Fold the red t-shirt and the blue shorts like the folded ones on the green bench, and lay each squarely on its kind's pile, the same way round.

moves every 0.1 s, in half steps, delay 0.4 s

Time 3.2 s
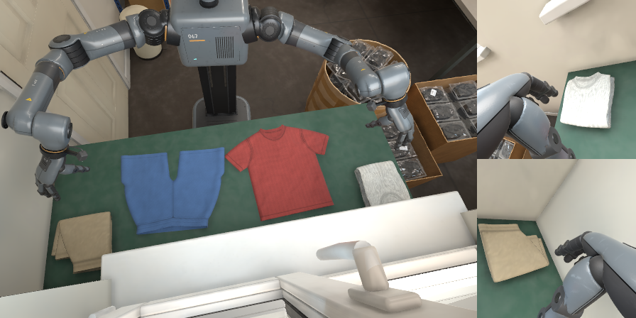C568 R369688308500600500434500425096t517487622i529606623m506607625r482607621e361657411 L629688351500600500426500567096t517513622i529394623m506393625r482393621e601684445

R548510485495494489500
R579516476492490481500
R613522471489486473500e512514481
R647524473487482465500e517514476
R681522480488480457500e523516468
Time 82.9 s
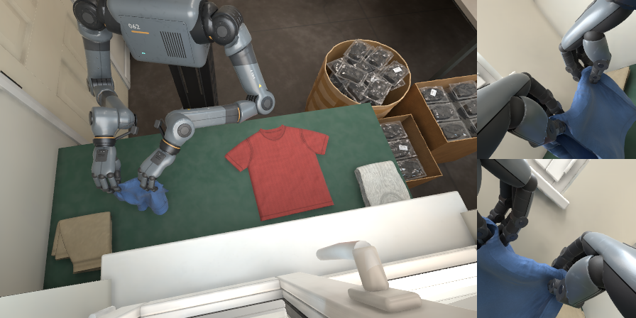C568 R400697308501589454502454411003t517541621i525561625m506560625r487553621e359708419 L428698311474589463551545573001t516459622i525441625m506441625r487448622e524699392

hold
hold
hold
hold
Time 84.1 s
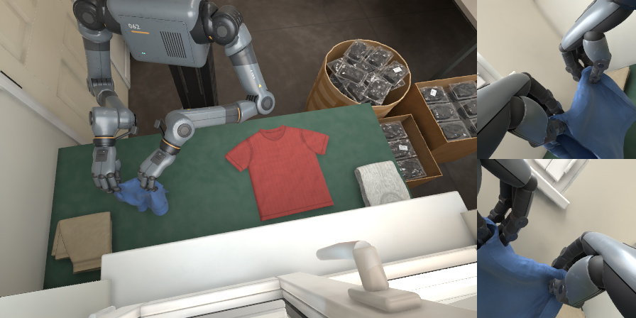C568 R400698308501589454502454411003t517541621i525561625m506560625r487553621e359709419 L428698311474589463551545573001t516459622i525441625m506441625r487448622e524699392

Re502528478 Le498524482
Re502526478 Le498524484
Re500522482 L500498500e497520486
R500500500e502518484 Le499516488
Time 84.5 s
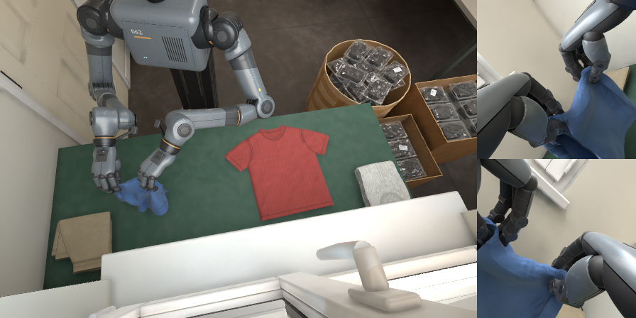C568 R401698308501589454502454411003t517541621i525561625m506560625r487553621e359714416 L428698311474589463551545573001t516459622i525441625m506441625r487448622e524703388

Re501512490 L500500500
hold
hold
hold
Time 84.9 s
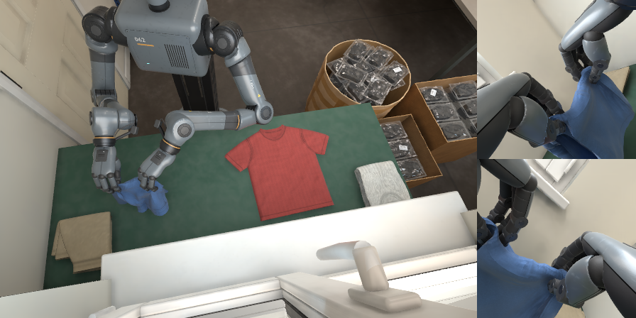C568 R400697307501589454502454411003t517541621i525561625m506560625r487553621e359719412 L428698311474589463551545573001t516459622i525441625m506441625r487448622e523708385

hold
hold
hold
hold
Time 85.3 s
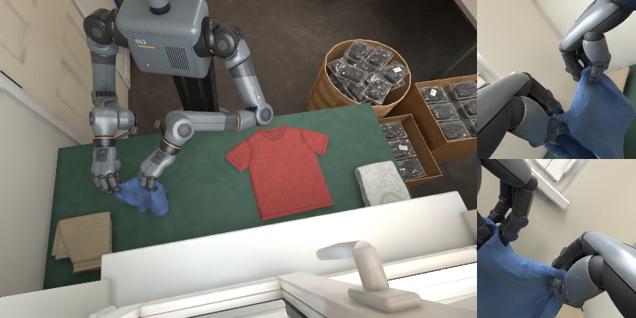C568 R401697308501589454502454411003t517541621i525561625m506560625r487553621e359720411 L428698311474589463551545573001t516459622i525441625m506441625r487448622e523708385

hold
hold
hold
R493490493498500500500 L493490493498498502500
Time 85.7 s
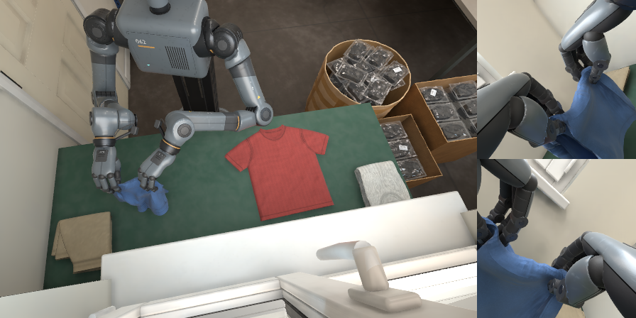C568 R400698307501589454502454411003t517541621i525561625m506560625r487553621e359720411 L428698311474589463551545573001t516459622i525441625m506441625r487448622e523708385

R484480482496500500500 L486478482496498504500
R473472473494500499500 L477470474494500503500
R467470467492498499500 L469468467493500505500
R463478464492498501500 L465478464493498505500
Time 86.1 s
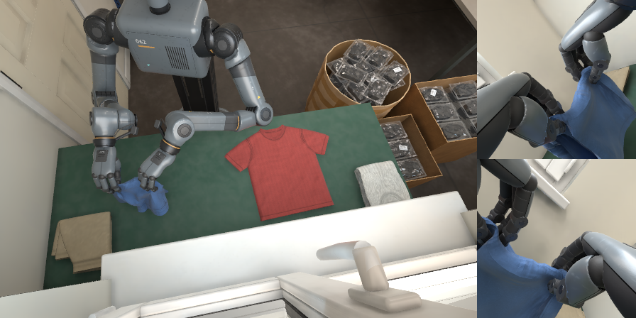C568 R400697307501589454502454411003t517541621i525561625m506560625r487553621e359719411 L428697311474589462550546573001t516459622i525441625m506441625r487448622e523708384

R461488464492498499500 L463488464493498505500
R461494464492498499500 L461494464494498503500
R459496464492500499500 L459496464494500503500
R455498463494500499500 L455496463494500503500
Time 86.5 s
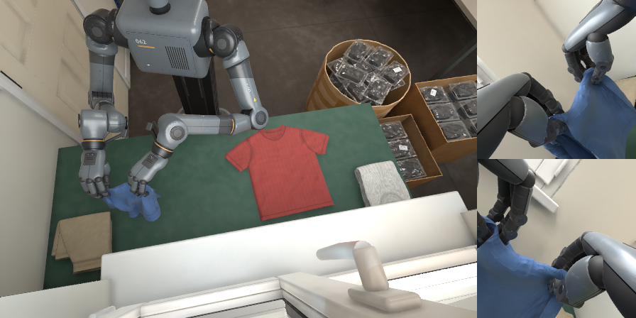C568 R393691300501586449503449414003t517541621i525561625m506560625r487553621e356717407 L422691303471586458548551572001t516459622i525441625m506441625r487448622e516707378

R454498461494498499500 L455496463494500503500
R454498461492498499500 L455498463494498503500
R453498463 L453498465493498505500
R455498463494500501500 L455498463
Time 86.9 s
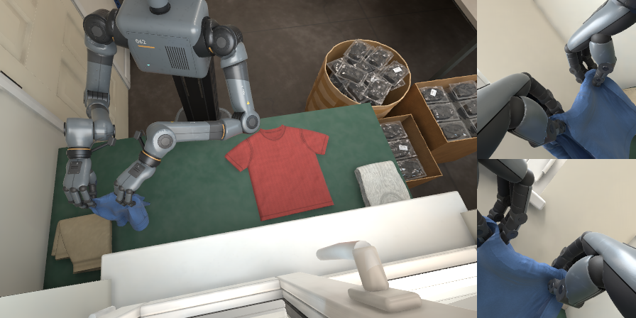C568 R384690292502584445504445416003t517542621i525561625m506560625r487553621e353714406 L412690295470584455546555570001t516459622i525441625m506441625r487448622e507706374

R456498461492498501500 L456498461496500504500
R454500459492498499500 L458498462494500503500
R456500459494498499500 L458500462494500503500
R460500460494500499500 L460500460493498505500
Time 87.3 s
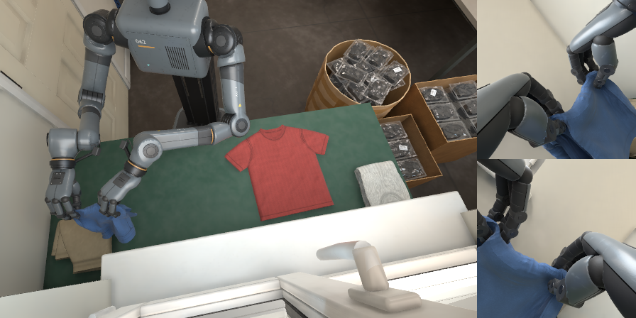C568 R374690283503581442504442419003t517542621i525561625m506560625r487553621e350711404 L402690287468581451544558568001t516459622i525441625m506441625r487448622e497703370

R462500458492500499500 L462500460493498505500e461480486
R462502456492498499500 L464500458491500505500e472470481
R464502456490498499500 L464502456491500505500e474462477
R464504454490500501500 L466504454493498505500e468464481
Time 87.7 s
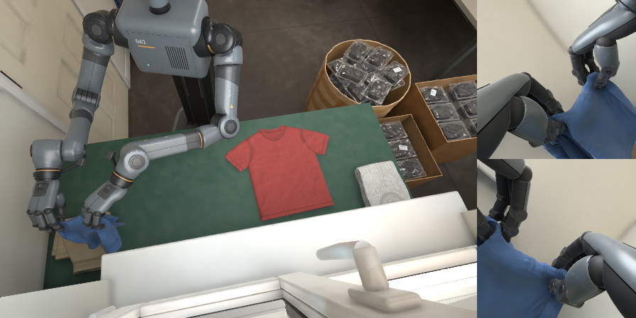C568 R364690273504578438505438422003t517542621i525561625m506560625r487553621e348708401 L393690277466578448542562566001t516459622i525441625m506441626r487448622e487700367

R466506454490500501500 L469504453491498505500e455472491
R468506455492500499500 L469504453491498505500
R470506455492500499500 L470506455493498505500
R476504463492498499500 L477506466494500503500
